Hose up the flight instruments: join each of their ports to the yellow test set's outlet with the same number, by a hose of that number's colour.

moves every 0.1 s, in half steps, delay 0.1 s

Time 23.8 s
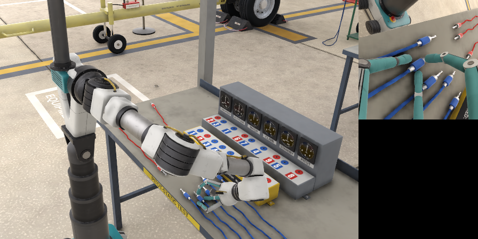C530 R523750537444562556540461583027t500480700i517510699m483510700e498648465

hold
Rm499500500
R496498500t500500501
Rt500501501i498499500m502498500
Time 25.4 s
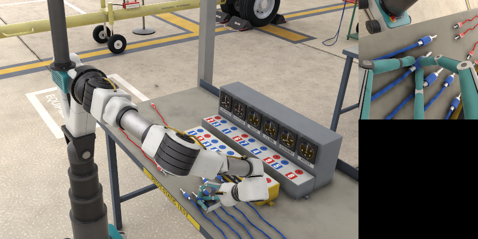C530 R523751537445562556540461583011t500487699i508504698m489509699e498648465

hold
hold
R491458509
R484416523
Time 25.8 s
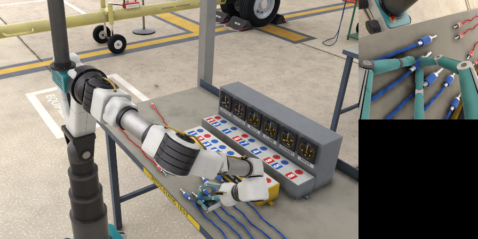C530 R523751537444562556540461583010t500487699i507504698m489509699e498648465

R469378549502496496500
R453366573504494496500
R440366593508490493500
R434370606512486488500
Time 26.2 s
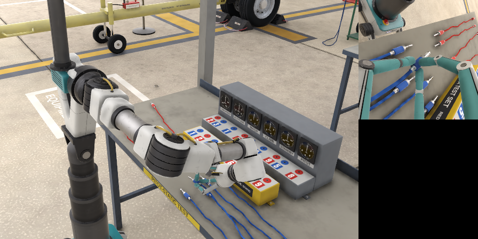C530 R518733546445562555537459583010t500487699i507504698m489509699e492645460

R430374610517482484500
R429376612521478481500
R428378614524474478500
R427378616527472478500
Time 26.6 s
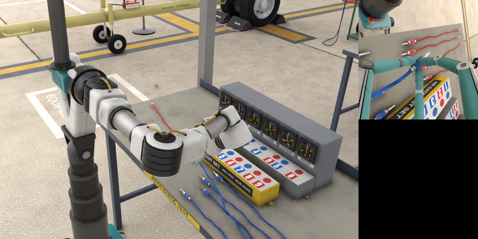C530 R507712564445563555524449582010t500487699i507504698m489509699e488643457

R427380616529470474500
R427378616532468471500
R429380617535464470500
R439388619537460465500
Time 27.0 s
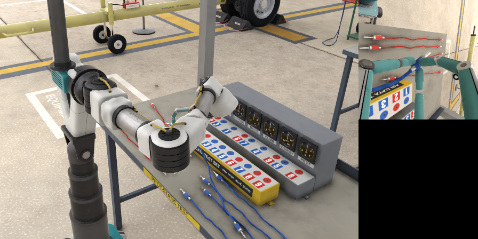C530 R495690585445563555498433574010t500487699i507504698m489509699e496642463

R480420617540454455500
R527464607542450443500
R576516580533454434500
R608558552519462425500
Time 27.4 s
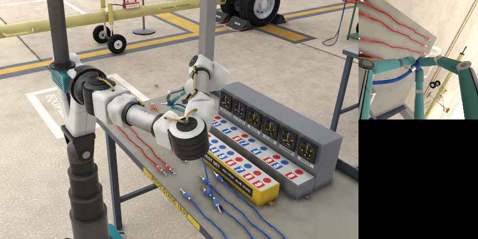C530 R497682603449567554459426552010t500487699i507504698m489509699e509641476

R624582530507472419500
R627592518496478413500
R630596517488486411500
R631594520482490411500e524488537
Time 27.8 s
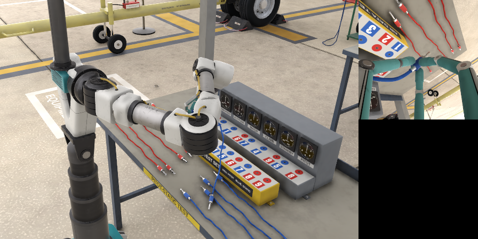C530 R517696607472582550426448543010t500487699i507504698m489509699e513642482

R633586524479498412500e528486547
R638574528477502415500e532492556
R643560535480508423500e536512571
R651544542482510433500e537522579
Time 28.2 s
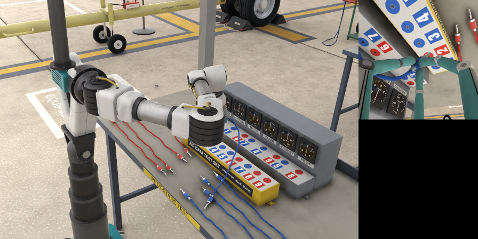C530 R542711610513591538410494544010t500487699i507504698m489509699e519641490

R654528545486512448500e534518579
R648522544490510462500e529516572
R631524538495508475500
R606526530
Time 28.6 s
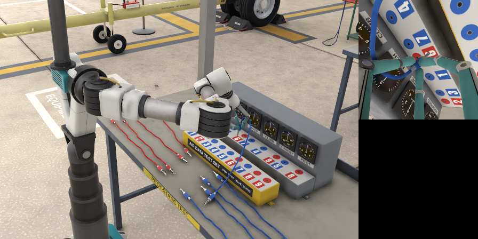C530 R569716617539587530415522548010t500487699i506504698m489509699e525644504

R567522518499502493500
Rt500507498i495497498m509492496
Rt500506498i497498499m507493497
hold
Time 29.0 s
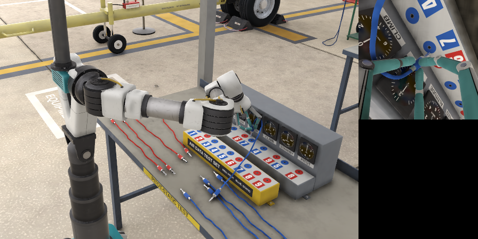C530 R581719620543586529416526548010t500487699i507504698m489509699e527646511

hold
R497508501493500488500
R496516503486500479500
R495516502486500479500
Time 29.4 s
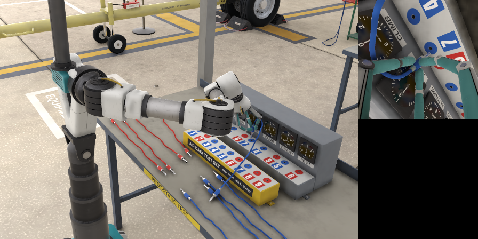C530 R581720619546585527417529548010t500487699i507504698m489509699e527646511

hold
hold
R497498501
R497498501
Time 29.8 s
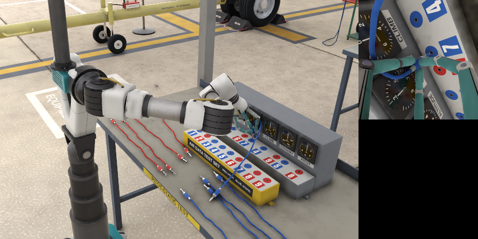C530 R581722619552583523420537546010t500487699i507504698m489509699e528648514

hold
R497500501
R496506500
R496514500
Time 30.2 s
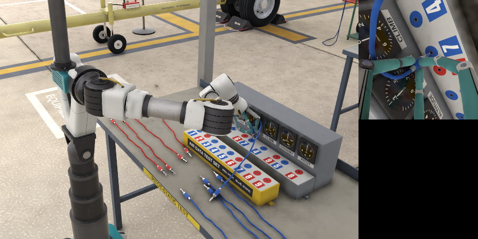C530 R581722619552583523420537546010t500487699i507504698m489509699e528648514

R496518500
R497514501
hold
R497500501
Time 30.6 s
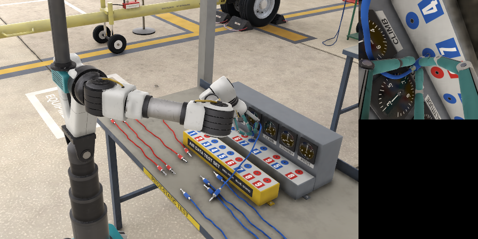C530 R581725619552583523420537547010t500487699i507504698m489509699e528649514

hold
hold
R497498501499500502500t500505498i498499499m507494497
R499498502500500504500t500502499i501501500m503496498
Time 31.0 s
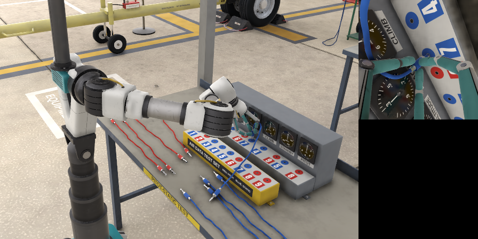C530 R581725619552583523420537546010t500487699i507504698m489508699e528650514

R503498504502500510500t500498500i506503501m498499500
R506498505503500517500t500497500i507504501m497500500
R508496506502500523500i506504501m497500500
R510496507503500526500i503502501
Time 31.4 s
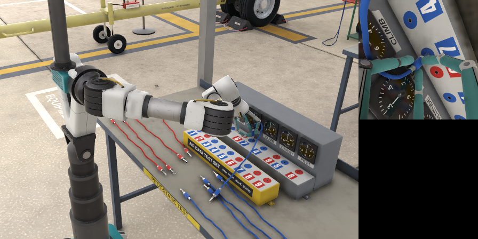C530 R582726620545586523417530547019t500484699i513508699m486508699e528648515

R505496507501500521500t500499501
hold
hold
hold
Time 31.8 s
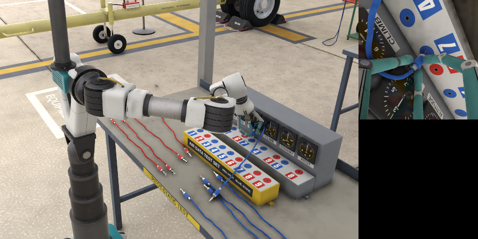C530 R582726621537590524415522547021t500483700i514508699m486508699e529647516

hold
R500498500t500504500i498499500m502499500
R503498499t500506499i496498500m504498500
Rt500506499i496497500
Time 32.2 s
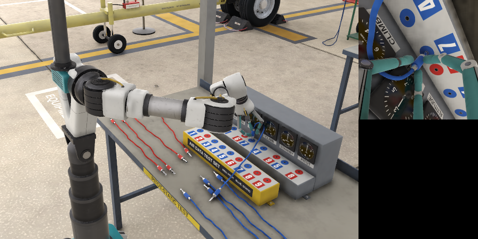C530 R583726621537590524415522547018t500485700i514508700m486508699e529647516

Rt500501500i500499500m504498500
Rt500501500i498498499m501499500
Rt500506498i493495497m506496498
Rt500510497i488492496m510494496
